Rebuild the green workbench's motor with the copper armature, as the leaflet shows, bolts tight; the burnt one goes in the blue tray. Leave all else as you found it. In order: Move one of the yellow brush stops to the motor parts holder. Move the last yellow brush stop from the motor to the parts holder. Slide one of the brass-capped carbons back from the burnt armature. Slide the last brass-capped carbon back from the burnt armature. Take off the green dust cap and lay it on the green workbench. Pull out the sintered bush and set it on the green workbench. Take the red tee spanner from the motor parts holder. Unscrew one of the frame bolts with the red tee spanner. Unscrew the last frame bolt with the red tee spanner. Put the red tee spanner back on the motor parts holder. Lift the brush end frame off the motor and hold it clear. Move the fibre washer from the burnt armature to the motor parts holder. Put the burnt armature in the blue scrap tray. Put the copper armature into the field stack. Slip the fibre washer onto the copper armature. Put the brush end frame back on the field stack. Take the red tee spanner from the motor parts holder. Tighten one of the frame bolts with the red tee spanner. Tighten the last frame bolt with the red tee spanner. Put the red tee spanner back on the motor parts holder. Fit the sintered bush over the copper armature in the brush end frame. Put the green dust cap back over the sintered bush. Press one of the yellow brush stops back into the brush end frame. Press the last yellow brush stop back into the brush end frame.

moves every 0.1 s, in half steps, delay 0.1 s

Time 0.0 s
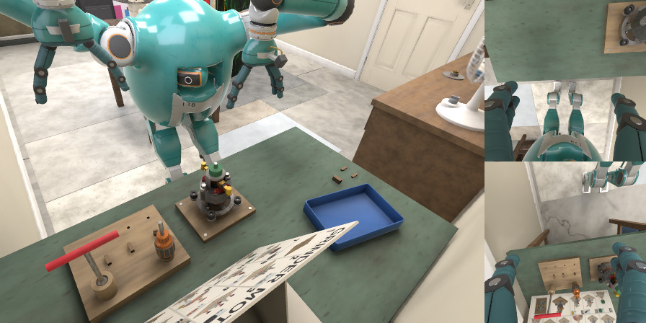C540 R424569375500600501584500554126t500425646i512574647m488574647e360525410 L512584410500600500416500446126t500575645i512426647m488426647e566539460

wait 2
R498500500
R496500498500502498500
R494500498
R492500498500504498500
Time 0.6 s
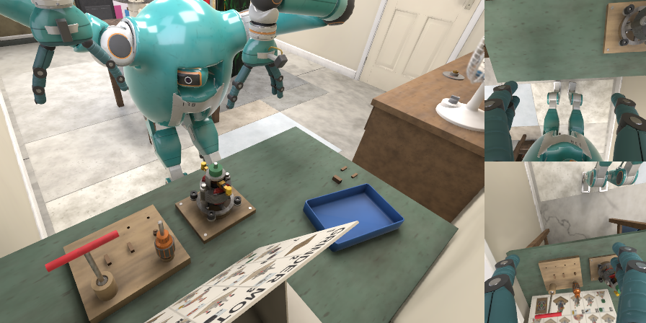C540 R424569375501600501584499554126t500425646i512574647m488574647e359526410 L512584410500600500416500446126t500575645i512426647m488426647e566539460

R492502496502504496500e490508502
R490502496502504496500e488510503
R488502497502506496500e488516499
R488504497502506496500e486520497
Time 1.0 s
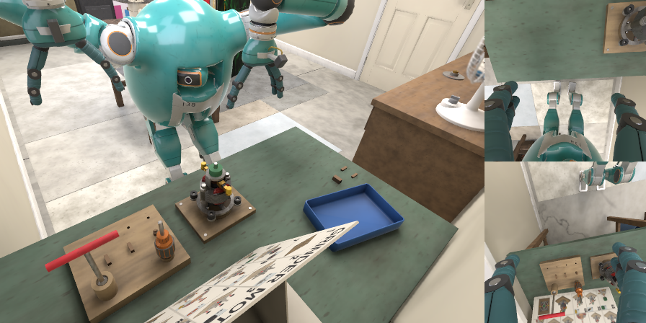C540 R422569374503600502586496551126t500425646i512574647m488574647e357528410 L512584410500600500416500446126t500575645i512426647m488426647e566539460

R490506496502504496500e486522495
R492506496502504494500e488522493
R494508496504504494500e488526491
R496508498504504496500e491526488
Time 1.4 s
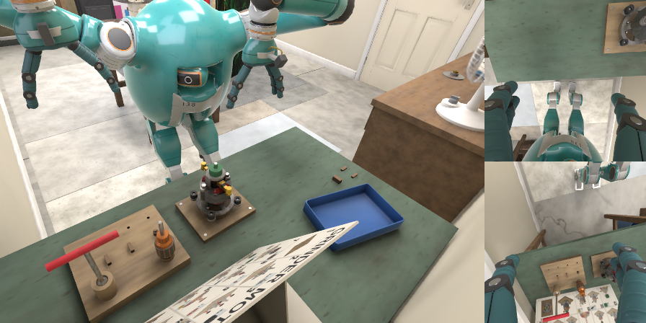C540 R420570373508600503587492548126t500425646i512574647m488574647e354533409 L512584410500600500416500446126t500575645i512426647m488426647e566539460

R500510498504504496500e493528484
R504508498504502496500e495528482
R506508498504500496500e499524482
R508508500504498498500e503522480
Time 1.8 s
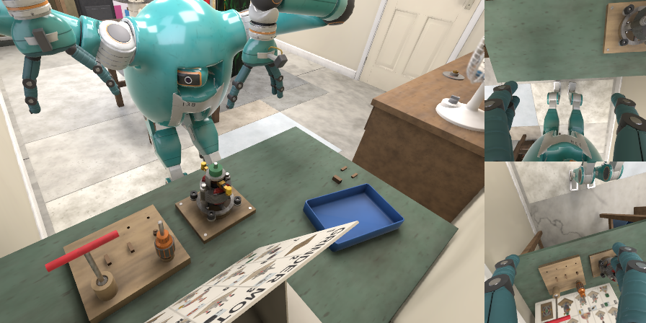C540 R420572373511599506588487546126t500425646i512574647m488574647e352538406 L512585410500600500416500446126t500575645i512426647m488426647e566539460

R512508501e507522476
R516506501502498500500e509518476
R518504501502496500500e513514475
R518502503502496502500
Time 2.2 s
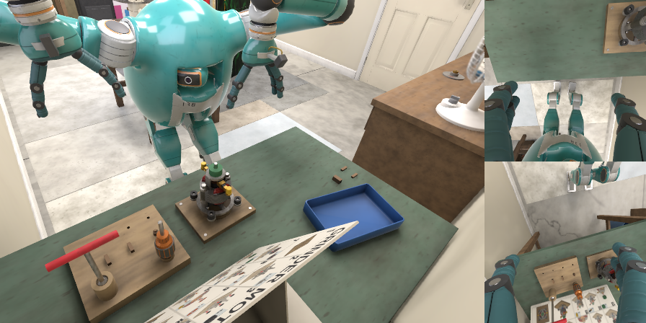C540 R423573373512599508587486547126t500425646i512574647m488574647e354543401 L512584410500600500416500446126t500575645i512426647m488426647e566539460

R518500503500496502500
R518498503498496502500
R518498505498494504500e519500481
R518496505498494506500e519496483
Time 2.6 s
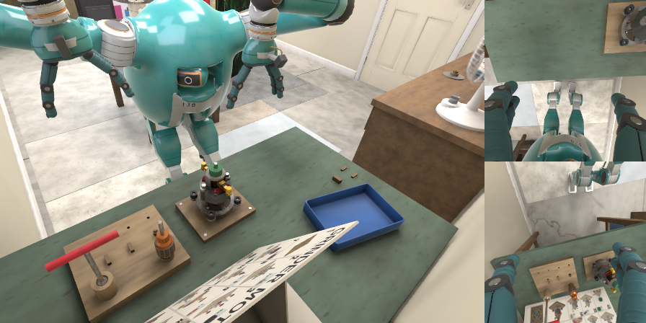C540 R427573374510599508586487550126t500425646i512574647m488574647e357545396 L512584410500600500416500446126t500575645i512426647m488426647e566539460

R518494503496496506500e517490487
R514492503496496504500
R512492503496496504500
R510492504496498506500
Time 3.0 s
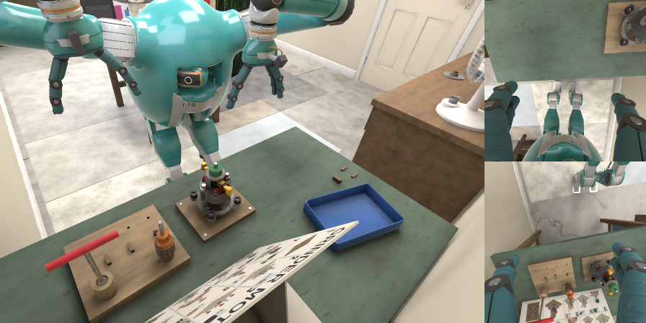C540 R430572375505600506584492554126t500425646i512574647m488574647e361543393 L512585410500600500416500446126t500575645i512426647m488426647e566539460

R510492504494498506500e512486495
R508494504
R506492504496498502500
R504496502
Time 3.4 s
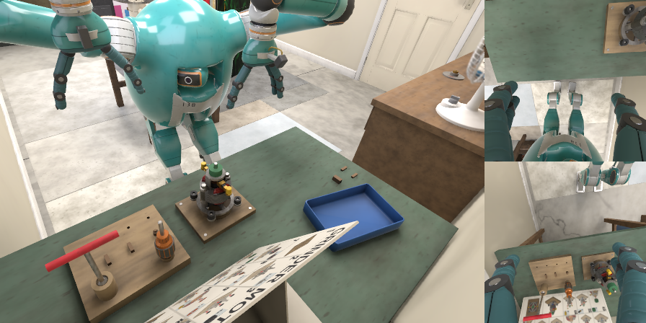C540 R432570376502600502584497555126t500425646i512574647m488574647e364541391 L512585410500600500416500446126t500575645i512426647m488426647e566539460

R502496502498500502500
R500498502498500502500
R500498500
hold
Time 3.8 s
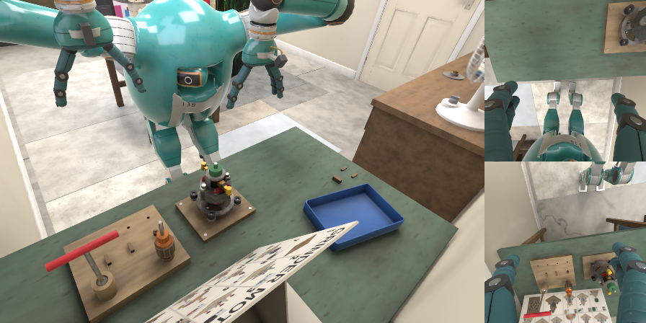C540 R433569376500600501583499555126t500425646i512574647m488574647e365540390 L512584410500600500416500446126t500575645i512426647m488426647e566539460

hold
hold
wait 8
R506500500t500501500i500499500m500499500 L504500502500496500500
R528502503t500509500i500491500m500491500e520486491 L518496509496480504500
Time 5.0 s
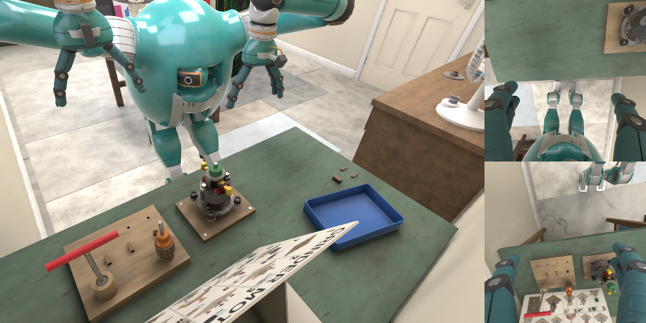C540 R433569376500600501583499555126t500425646i512574647m488574647e365540390 L512584410500600500416500446126t500575645i512426647m488426647e566539460

R554506505500498500500t500512500i500488500m500488500e539478480 L539492518494462508500
R584508508500496500500t500511500i500489500m500489500e565474469 L565486529493440514500
R607510509500496500500t500508499i500490499m500490499e586472462 L582482536493422520500
R619510510500496500500t500507500i500489500m500489500e600474461 L590482542495412526500
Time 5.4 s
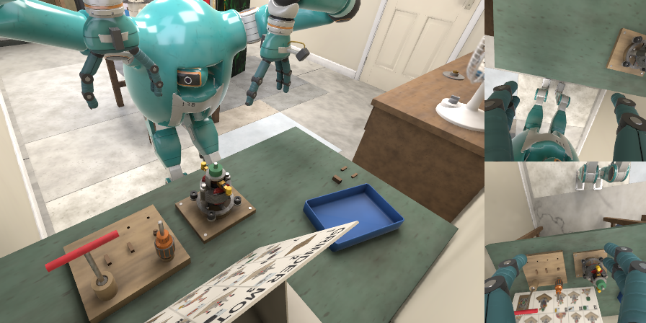C540 R447571377500600501582500557107t500437646i512561647m488561647e373536386 L523582415493600494441491420126t500575645i512426647m488426647e574539470

R621510510500496500500t500506500i500489500m500489500e607476467 L590480542497410528500
R619512510498496500500t500506500i500488500m500488500e609480475 L590482542501410530500
R619512510498496498500t500507500i500489500m500489500e609486483 L590482542504412532500
R619512508500496498500t500508500i500489500m500489500e612490491 L590482540506416534500
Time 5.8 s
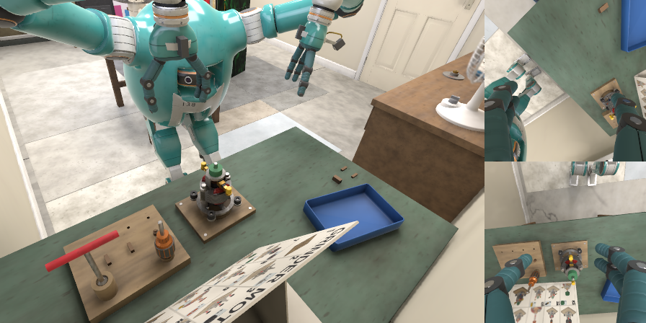C540 R473573379499600500581501559086t500445646i512548647m488548647e397530379 L542578423479596483508484402126t500575645i512426647m488426647e585540495

R619512508500496498500t500508500i500488500m500488500e614494499 L582484538508424534500
R617510510500496498500t500509500i500488500m500488500e612498507 L563486529509440528500
R609510509500496498500t500509500i500488500m500488500e605502513 L543492520507460520500
R584508506498496500500t500509500i500488500m500488500e583502516 L522496509502480510500
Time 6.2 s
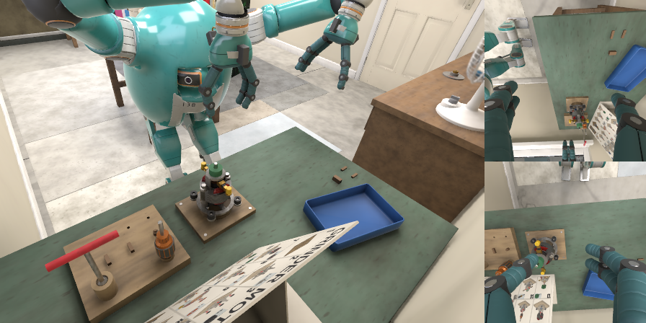C540 R499576382499600501579500562063t500454646i512535647m488535647e422529378 L558574430468591474558498419126t500575645i512426647m488426647e588543515

R558506503t500510500i500488500m500488500
R530504503t500512500i500487500m500487500
Rt500512500i500494500m500494500
R500500500500500498500t500513500i500494500m500494500
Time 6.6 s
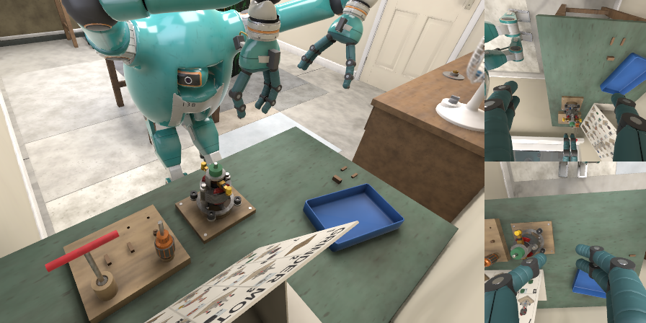C540 R510577382499600500578501563037t500467646i512521647m488521647e437530381 L559574431467590473563500422126t500575645i512426647m488426647e588543518

Rt500513500
Rt500505498i500494498m500494498
Rt500515494i500487495m500487495
Rt500503500i500501500m500501500
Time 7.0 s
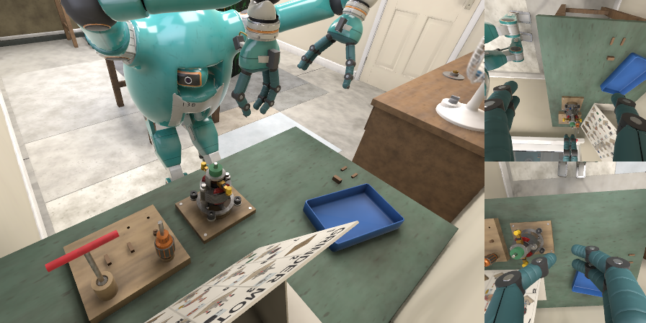C540 R510577382499600500578500563019t500479645i512515646m488515646e436530381 L559574431467591473563500422126t500575645i512426647m488426647e588543518

Ri500504501m500504501 B503496500
B509489500
R498500496i500503501m500503501 B515482500
L498500494502500500500 B520476500
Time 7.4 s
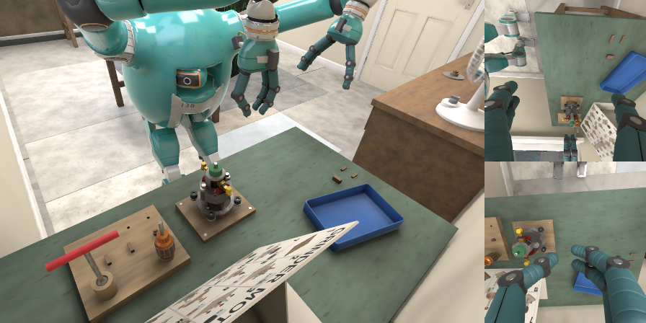C540 R509577379499600500578501563017t500482645i512516646m488516646e436530379 L558574428467590473563499422126t500575645i512426647m488426647e587543515

B523472499
B525469499
B526468500
L500500498 B526468500
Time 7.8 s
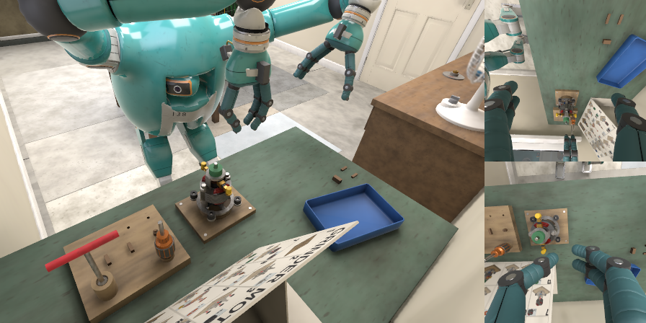C540 R504577363499600500578500562018t500482646i512517647m488517647e431530364 L553574412467591473562500422126t500575645i512426647m488426647e583543500

B523471500
R500500500 B519476500
B515483500
B509490500
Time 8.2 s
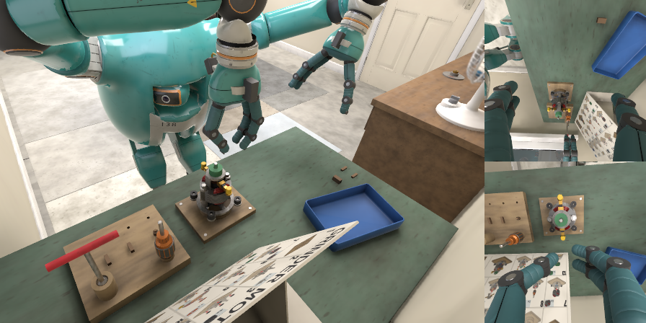C540 R499577348500600500578500562018t500482646i512517647m488517647e425530348 L548574397467591474562500422126t500575645i512426647m488426647e577543485

B503496500
hold
hold
hold
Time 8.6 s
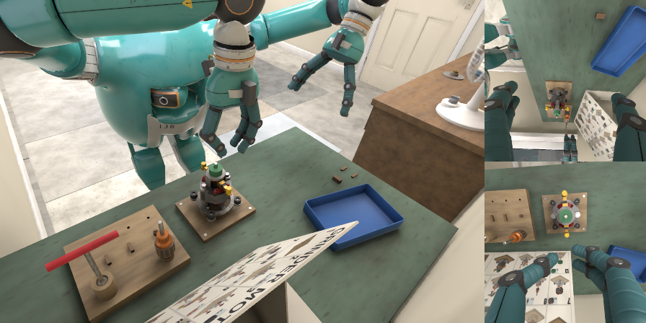C540 R498577346500600500578500562018t500482646i512517647m488517647e424530345 L548574395467591474562500422126t500575645i512426647m488426647e576543481

hold
hold
hold
hold
R500508500e505532488 L500508500e506518494
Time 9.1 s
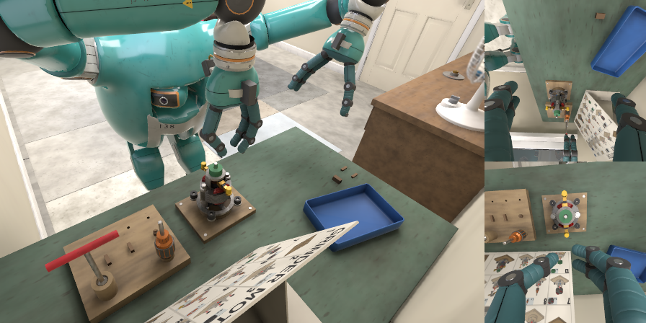C540 R498577346499600500578500562018t500482646i512517647m488517647e424530345 L548574395467591474562500422126t500575645i512426647m488426647e576543481

R502526500e517588469 L500524498e513554485
R502544498502500502500e526622465 L502542498502500502500e517578479
R500546496e529622473 L502546498e515580481
R500538498e525604483 L500538500500500500500e511576483
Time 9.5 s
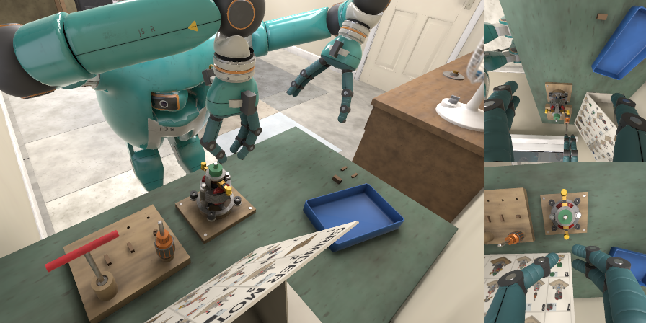C540 R498582346499600501578500563018t500482646i512517647m488517647e427546340 L548579395467591474562501422126t500575645i512426647m488426647e579553479

R498528502498500500500e520572491 L498526502e509572480
R498510502e510530498 L498510502e507552480
Le503522488
hold
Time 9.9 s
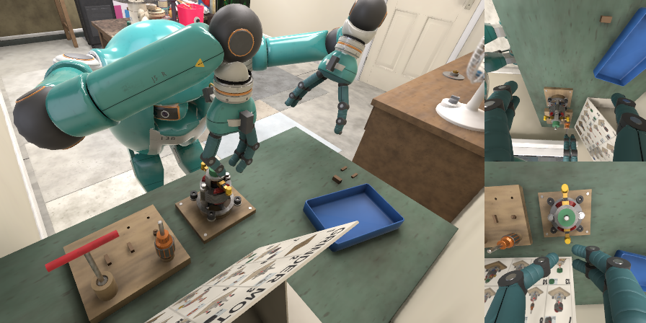C540 R498589346499600500578501563018t500482646i512517647m488517647e431562337 L548585395467591474562500422126t500575645i512426647m488426647e581568475

R500504502500500500500 L498502500500500500500
L500502500
E501500
E516502
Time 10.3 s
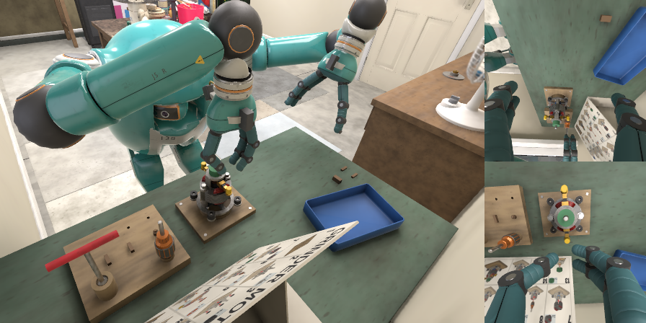C540 R498588346499600500578500563018t500482646i512517647m488517647e431562337 L548585395467591474562500422126t500575645i512426647m488426647e581568474

E543505
E569508
E579509
E566508
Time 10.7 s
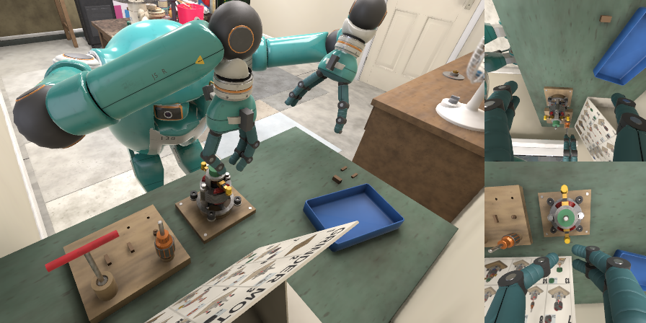C540 R498588346499600500578500563018t500482646i512517647m488517647e431562337 L548585395467591474562500422126t500575645i512426647m488426647e581568475

hold
hold
hold
hold
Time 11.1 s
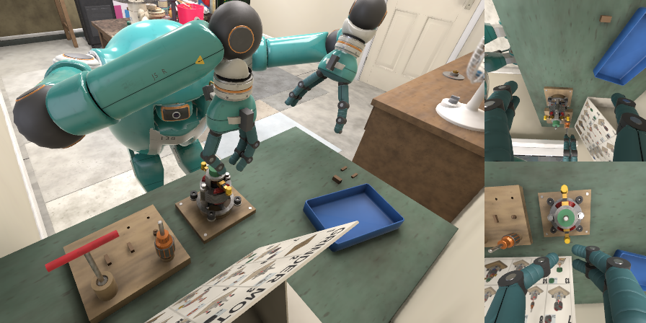C540 R498588346499600500578500563018t500482646i512517647m488517647e431562337 L548585395467591474562500422126t500575645i512426647m488426647e581568475

hold
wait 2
R503516499e492502497 L500518500
R503534499e487498496 L499538502
R504548501501498498500e481498494 L501556503498498499500
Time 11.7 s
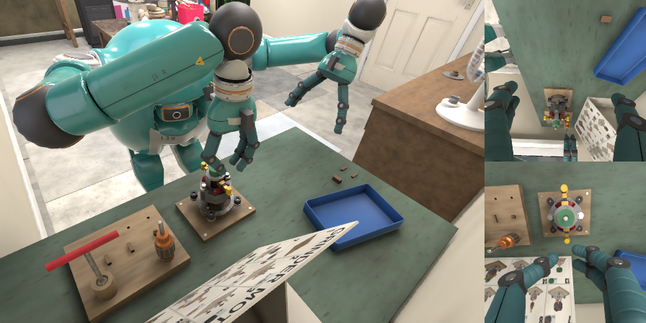C540 R498589346499600500578500563018t500482646i512517647m488517647e431562337 L548587395467591474562500422126t500575645i512426647m488426647e581568475

R504554501e477492494 L503564503
R502548501e484490497 L501556503
R501536498 L499540502
R501528498 L499520502
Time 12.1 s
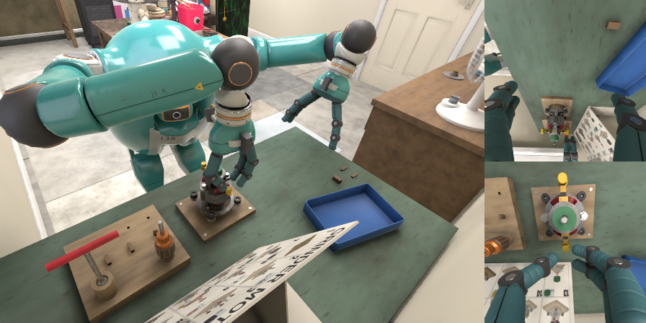C540 R499600346500600500577500563018t500482646i512517647m488517647e427560336 L548599395467590473563500423126t500575645i512426647m488426647e581571481

R500524500
R500514500 L500500500
hold
hold
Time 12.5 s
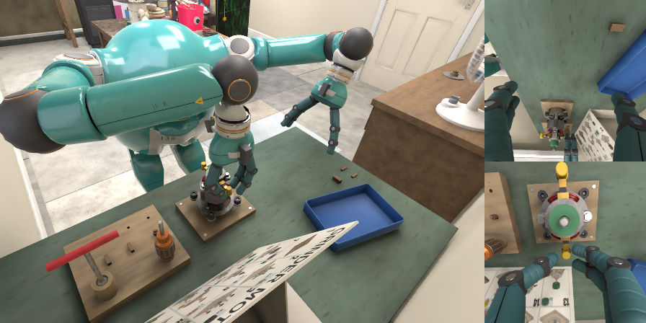C540 R499605346500600500577500563018t500482646i512517647m488517647e426563335 L548602396467590473563500422126t500575645i512426647m488426647e581571482

Rt500505500i500496500m500496500
Ri500495500m500495500
Rt500505500i500495500m500495500
Rt500505500i500495500m500495500
Rt500505500i500499500m500495500
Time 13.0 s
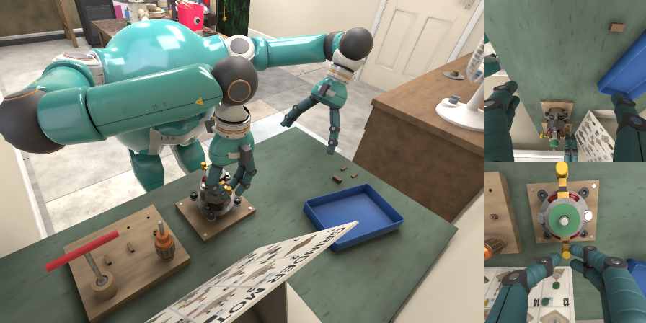C540 R499605346500600500577500563010t500486646i512514647m488513647e426563335 L548602396467590473563500422126t500575645i512426647m488426647e581571482

Rt500505500i500500499m500495500
Rt500500499m500495500
Rm500495500
Rt500511495i500490497m500493497
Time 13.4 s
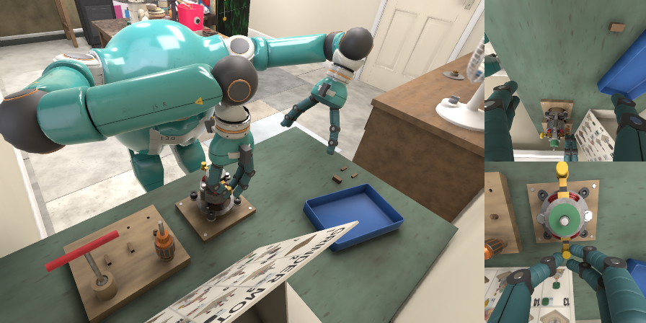C540 R499605346500600500578500563004t500490646i512514647m488508647e426563335 L548602396467590473563500422126t500575645i512426647m488426647e581571482

Rt500522489i500483493m500487492
Rt500522489i500482493m500487492
Rt500515493i500484494m500494497
Rt500513494
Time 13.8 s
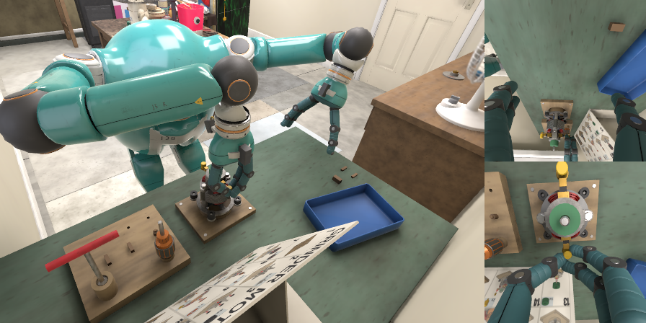C540 R499605346500600500577500563000t500494644i512514647m488500643e426563335 L548602396467590473563500422126t500575645i512426647m488426647e581571482

Ri500483493
Rt500515493m500494497
Rt500519490i500479491m500491495
R500496500t500521488i500477490m500489494
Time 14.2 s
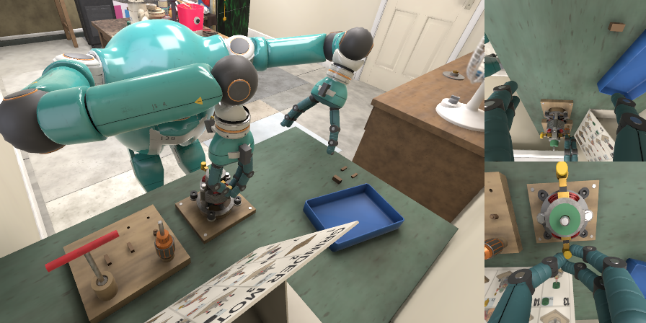C540 R499605346500600500577500563000t500493644i512514647m488501644e426563335 L548602396467590473563500422126t500575645i512426647m488426647e581571482

R500492500t500523486i500475488m500488493
R502484501
R502478501t500523486i500474487m500488493
R499470502
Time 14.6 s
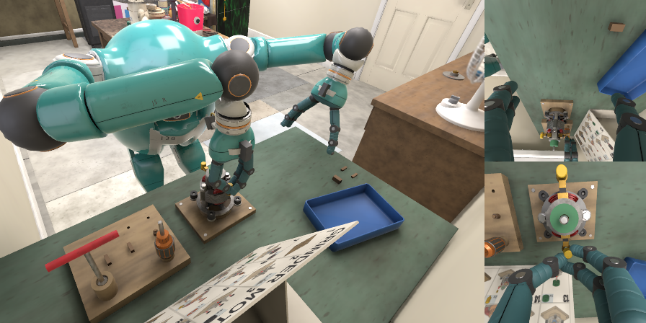C540 R499602346500600500577499563000t500495644i512514647m488499643e427562336 L548602396467590473563500422126t500575645i512426647m488426647e581571482

R498468499e497470508
R500478500
R500492500
hold
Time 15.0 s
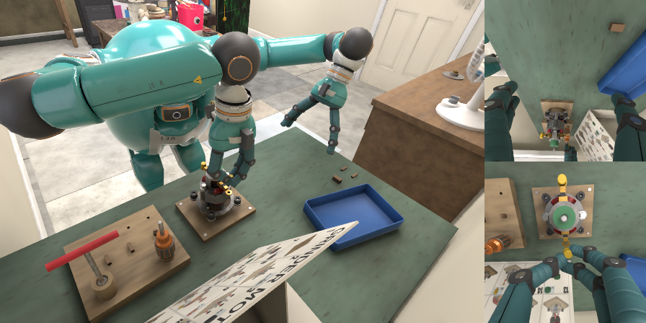C540 R499597346500600500578500563000t500495644i512514647m488499643e427557337 L548602396467590473563500422126t500575645i512426647m488426647e581572482

hold
R479486499t500518490i500478490m500492495
R457474496t500514493i500481492m500494497e460478495
R441484495t500512494i500483493m500496498e437472493
R430506495t500510495i500484493m500497498e430490489 L500500500
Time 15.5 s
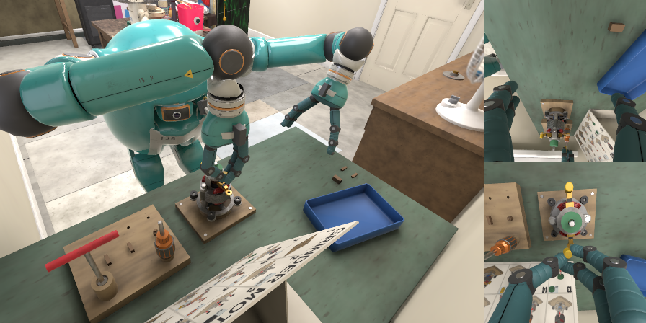C540 R495594346500600500577500563000t500494644i512514647m488499643e422555336 L548602396467590473563500422126t500575645i512426647m488426647e581571482

R420534494t500509496i500485494m500498499e415514484
R413554494m500498499
R410566493t500508496i500486494m500498499
R410568493t500508496m500499499
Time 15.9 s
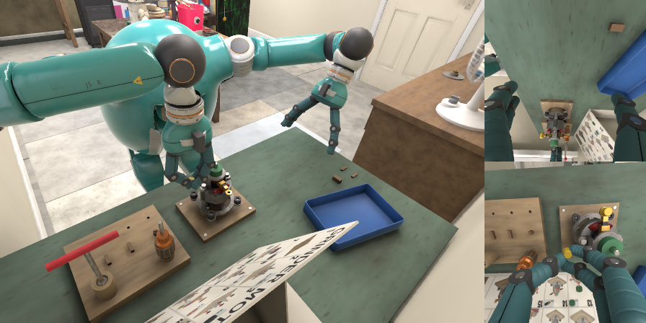C540 R478601345501600500578500563000t500493645i512514647m488500643e404556333 L548602396467590473563500422126t500575645i512426647m488426647e581571482

R413564494t500508497i500485494
R422558495
R444548496t500507497i500486494m500499500
R469536498
